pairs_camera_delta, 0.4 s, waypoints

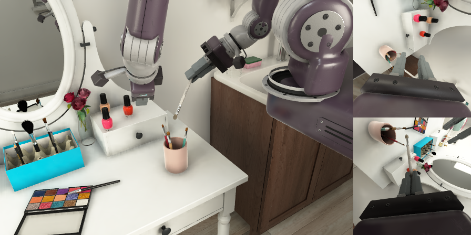R 43 -121 828, -76 57 31, -57 -38 -72, 6. L -90 -60 715, -13 31 94, -13 -95 29, 34. Camera 585, -4 -87 -50

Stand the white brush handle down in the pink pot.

R: position x=+2 y=-20 z=+18 rotation rx=-23.7 ry=+11.5 rz=+5.8 grip=-1 | L: position x=+27 y=-30 z=+16 rotation rx=+3.9 ry=+8.2 rz=-25.5
